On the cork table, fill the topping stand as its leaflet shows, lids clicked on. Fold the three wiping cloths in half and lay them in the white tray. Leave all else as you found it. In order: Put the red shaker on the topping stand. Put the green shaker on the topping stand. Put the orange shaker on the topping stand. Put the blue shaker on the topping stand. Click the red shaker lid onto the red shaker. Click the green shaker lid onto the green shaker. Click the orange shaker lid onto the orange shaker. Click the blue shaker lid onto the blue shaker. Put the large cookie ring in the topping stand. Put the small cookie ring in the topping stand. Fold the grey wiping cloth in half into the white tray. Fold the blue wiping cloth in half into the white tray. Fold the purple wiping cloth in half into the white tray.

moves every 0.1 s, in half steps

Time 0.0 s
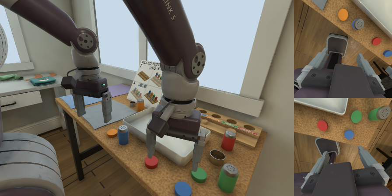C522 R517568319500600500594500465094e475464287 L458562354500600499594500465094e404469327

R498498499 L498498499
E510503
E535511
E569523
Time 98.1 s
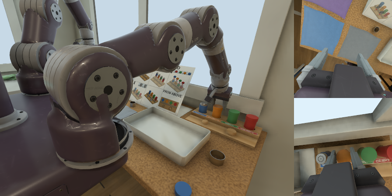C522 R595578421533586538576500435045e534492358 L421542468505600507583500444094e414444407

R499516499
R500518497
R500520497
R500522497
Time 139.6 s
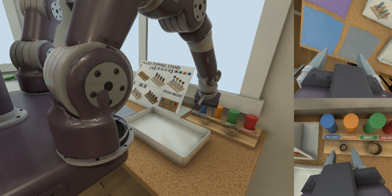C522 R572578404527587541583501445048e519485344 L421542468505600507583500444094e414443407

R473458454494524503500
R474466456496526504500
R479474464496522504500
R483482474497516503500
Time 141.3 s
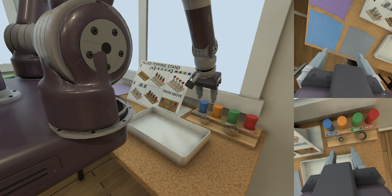C522 R566556395531589533572500430048e513457340 L421527468505600507583500444094e414430406

R500458497e501458501 L500456497e501458501
R500458497e503460503 L500458497e501458501
R499456499e501458501 L500456497e501458501
R499456499e501460501 L499456496e501458501
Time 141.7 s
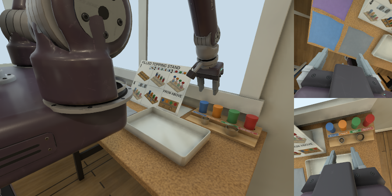C522 R566548395531589533572500430048e513448340 L421518468505600507583500444094e414421406

R500456497e501460501 L497454497e500458500
R500458497e501460501 L499458499e501458501
R500466497e504464504 L500466497e501460507
R499480499e504476504 L500480497e501472507
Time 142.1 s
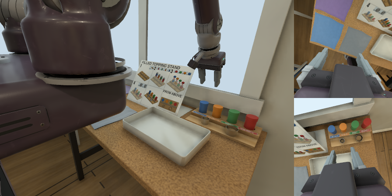C522 R566539395531589533572500430048e513440340 L421510468505600507583500444094e414413407

L500492497
R500498497
R500496497
hold
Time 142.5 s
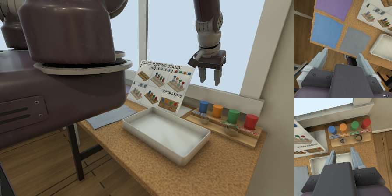C522 R566539395531589533572500430048e513439341 L421510468505600507583500444094e414411407

hold
B498503500
B491511500
B481523500
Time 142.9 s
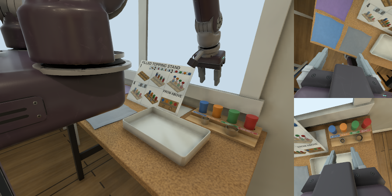C522 R565539395531589533572501430048e511439341 L420509468505600507583500444094e411411407

B472535500
B466543500
B463546500
B464545500
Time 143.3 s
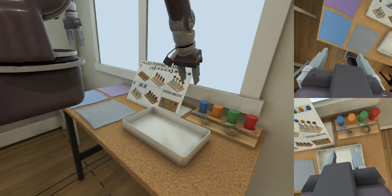C522 R542538397532589533572500430048e490438343 L397509470505600507583500444094e390411409

B467540499
B474532499
B483521500
hold
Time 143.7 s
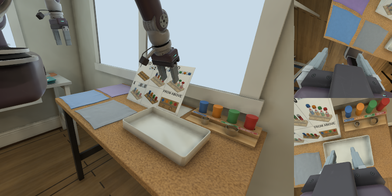C522 R525538399532589533572500430048e473439344 L380509472506600507582499443094e373411411

hold
hold
hold
hold
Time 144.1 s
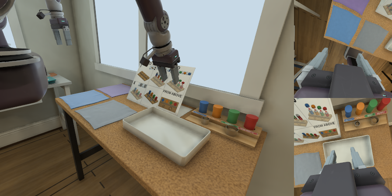C522 R526539399531589533572501430048e473439345 L382509472505600507582500443094e373411411

hold
hold
hold
hold
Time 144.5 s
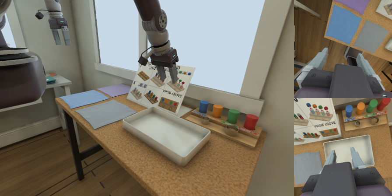C522 R525539399532589533572500430048e472439345 L380509472505600507582500443094e373411411

R490506501500508503512 L509510494500508500466
R476510504499516504500 L516524493500518500500
R460516508496524507500 L524540491500528503500
R453522512496528510500 L530550488501534501500
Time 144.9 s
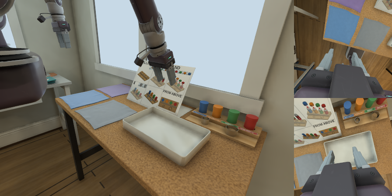C522 R521541400532590529564501424060e470440347 L384514471505600506576500434060e374412414

R447526512496532510500 L534554486501536501500
R447526512496534510500 L536554488501536501500
R447526512496534510500 L534554486499538501500
R447526512497534511500 L534554486499538501500
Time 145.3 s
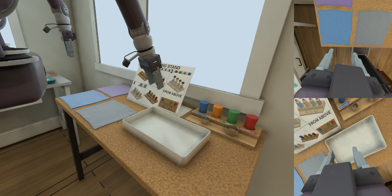C522 R510547403531593518544502410060e465445351 L391526469505600505556501417060e378417420

R447526512497532511500 L534554486501536501500
R447524512497532511500 L534554486501536501500
R447524512494532511500 L534554486500536500500
R447524512494532511500 L536554488500536500500
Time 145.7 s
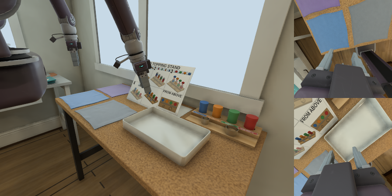C522 R499552407527596508522502402060e461449357 L398538466505600503532501405060e384423426

R447526515497532511500 L536554488501538501500
R447530515498534510500 L534554486501538501500
R450534515500534511500 L534554486501536501500
R452538513501532510500 L534554486501536501500
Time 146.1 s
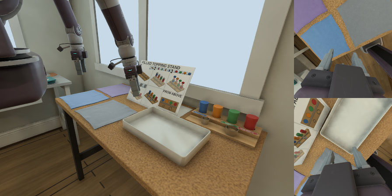C522 R488559410520598500497501400060e458455363 L405550464504600502505502400060e391431432

R456540515503532509500 L534554486501536501500
R457542516506532509500 L536554485500538500500
R457542516506532509500 L534554486500536500500
R456542515504534510500 L536554488501536501500
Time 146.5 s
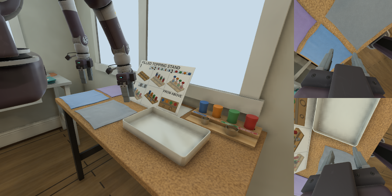C522 R479568414514599498474502404060e456462368 L412562462503600501479501402060e398440436

R454542516504534510500 L536554488501536501500
R457542519506532509500 L534554486500538503500
R456544518506532509500 L534554486500536503500
R456542518506534509500 L534554486501536501500
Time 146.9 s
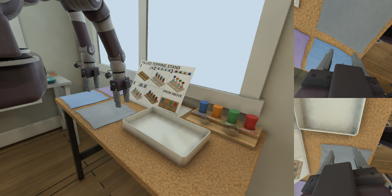C522 R470577419507600498451502413060e453471372 L419574459501600500453500412060e406451438

R456542518506534509500 L534552486500536500500
R459540518506532509500 L533550488500536500500
R466534514504524507500 L527542491500528500500
R476522509504516504500 L519528493501520501500
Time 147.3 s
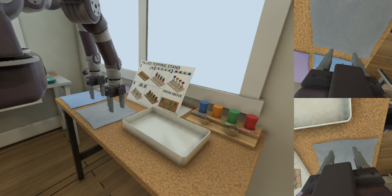C522 R461586423501600499433500426060e451479375 L426585457500600499433500426060e413461439

R487510504503510503500 L509512494
L501502496501504499500
L500498497
hold
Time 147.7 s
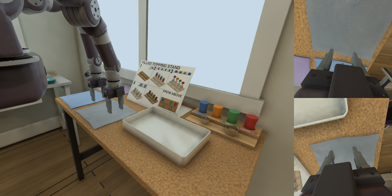C522 R460587423500600500429500429060e450480376 L427587457500600500430500429060e414463439

hold
R500504497 L500504497
R500510497 L499510496
R500518497 L499518496
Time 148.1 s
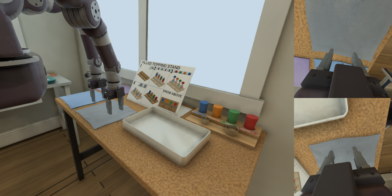C522 R460589423500600500430500429060e450481376 L427589457500600500430500429060e414464439

R500522497 L497522497
R499526496501498501500 L496524496
R497524497 L496524496
R499518496 L497520494
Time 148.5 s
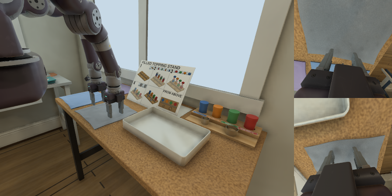C522 R459595423499600500430500428060e451486376 L426594456500600500430500429060e414469440

R499512496 L499512496
L500504497
hold
hold
hold
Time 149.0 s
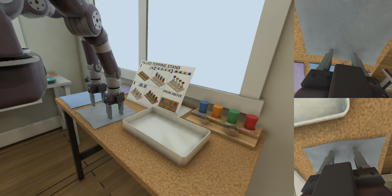C522 R459596423500600500430500428060e450487376 L426596456500600500430500429060e414471440

R500502497 L500502497
R500506497 L500506497
R500508497 L500508497500498500500
R501508499 L499508499
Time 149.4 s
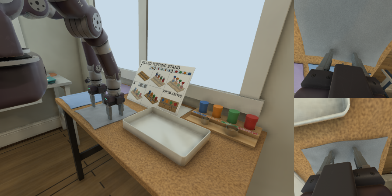C522 R459597423500600500430500428060e450488376 L426597456500600500430500428060e414472440

R500508497 L499508499
R500508497 L500506497
L500504497
hold
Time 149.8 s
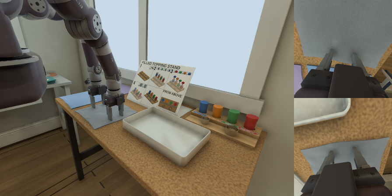C522 R459598423500600500430500428060e451490377 L426599456500600500430500428060e414474440

hold
hold
L501500499
L501502499
hold
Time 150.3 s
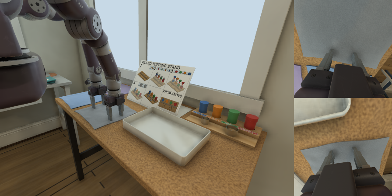C522 R459598423500600500430500428060e451490377 L426599456500600500430500428060e414474440

hold
L501502499
L501504499
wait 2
R500504497500500500497 L501504499500500500497
hold
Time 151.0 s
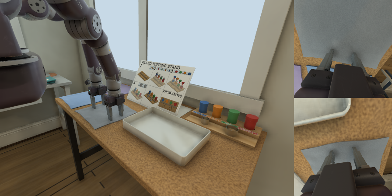C522 R459598423500600500430500428058e451490377 L426599456500600500430500428058e415475440

R499504496500500500497 L500502497500500500497
hold
R499504496500500500497 L500504497500500500497
hold
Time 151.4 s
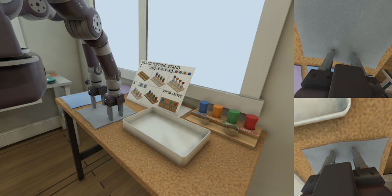C522 R459598423500600501430500428053e450490377 L426599456500600500430500428054e415474440

R499504496500500500497 L499502496500500500497
hold
R500504497500500500497 L500504497500500500497
hold
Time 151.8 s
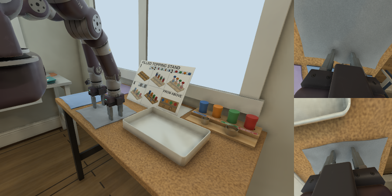C522 R459598423500600501430500428049e450490377 L426599456500600500430500428050e415474440

R500504497500500500497 L500502497500500500497
hold
R500504497500500500497 L500504497500500500497
hold
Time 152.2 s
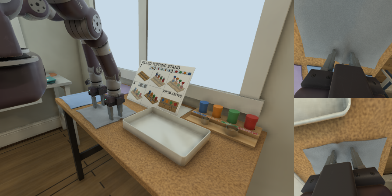C522 R459598423500600501430500428045e450490377 L426599456500600500430500428045e415474440

R499504496500500500497 L499502496500500500497
hold
R500504497500500500497 L499504499500500500497
hold
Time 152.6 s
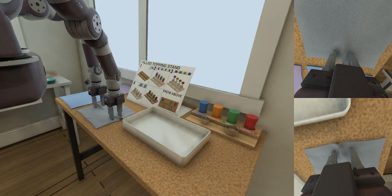C522 R459598423500600501430500428041e450490377 L426599456500600500430500428041e415474440

R499504496500500500497 L500502497500500500497
hold
R500504497500500500497 L499504499500500500497
hold
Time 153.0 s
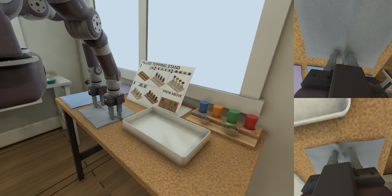C522 R459598423500600501430501428037e450490377 L426599456500600500430500428037e415474440

R500504497500500500497 L499502496500500500497
hold
R500504497500500500497 L500504497500500500497
hold
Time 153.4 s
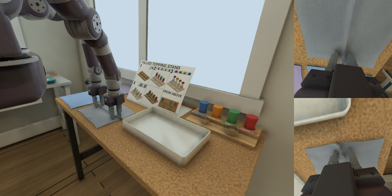C522 R459598423500600501430500428033e450490377 L426599456500600500430501428032e415474440

R499504496500500500497 L499502499500500500497
hold
R500504497500500500497 L500504497500500500497
hold
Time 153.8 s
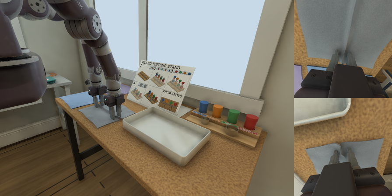C522 R459598423500600501430501428029e450490377 L426599456500600500430501428028e415474440

R500504497500500500497 L500502497500500500497
hold
R499504496500500500497 L499504499500500500497
hold
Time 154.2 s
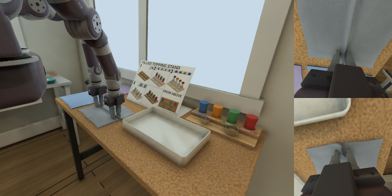C522 R459598423500600501430501428025e450490377 L426599456500600500430501429024e415474440

R499504496500500500497 L499502496500500500497
hold
R500504497499500501497 L497504497500500500497
hold
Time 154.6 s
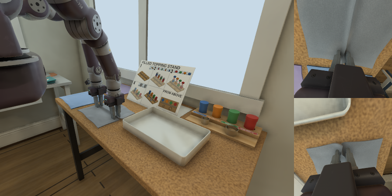C522 R459598423500600500430500428021e450490377 L426599456501600501430501429019e415474440

R500504497500500500497 L500504497499500501497
hold
R500504494500500500497 L499502499500500500497
hold
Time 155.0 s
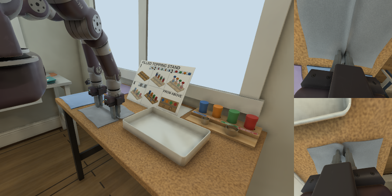C522 R459598423500600501430500428017e450490377 L426599456500600500430500429015e415474440

R500504494500500500497 L500504497500500500497
hold
R499504496500500500497 L499502496500500500497
hold
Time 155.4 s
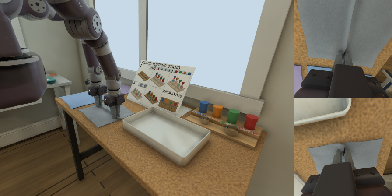C522 R459598423500600501430501428014e450490377 L426599456500600500430500429010e415474440

R500504494499500501497 L499504499500500500497
hold
R500504494500502500497
hold
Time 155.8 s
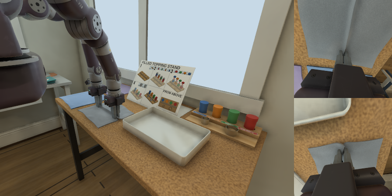C522 R459598423500600501430501429009e451490377 L426599456500600500430500429006e414474440

hold
hold
R500504494497500500497 L500502497501500501497
R500504494497500500497
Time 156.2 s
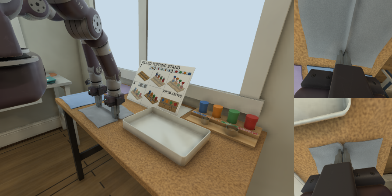C522 R459598423500600500430500428006e451490377 L426599456500600500430500429005e415474440

R500504494500500500497
hold
hold
L499504499500500500504
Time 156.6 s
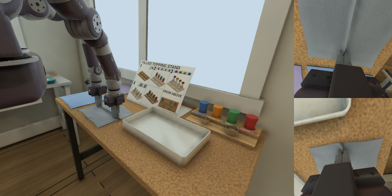C522 R459598423500600501430501428005e451489377 L426599456500600500430500429005e415474440

hold
R500504494499500499504
hold
hold
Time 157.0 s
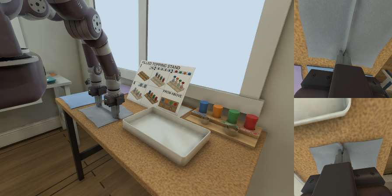C522 R459598423500600501430501428005e450490377 L426599456500600500430500429005e415474440

R500492494499500501500 L500490497
R500480494 L499478499
R499462496 L497462497
R499450496 L499450496
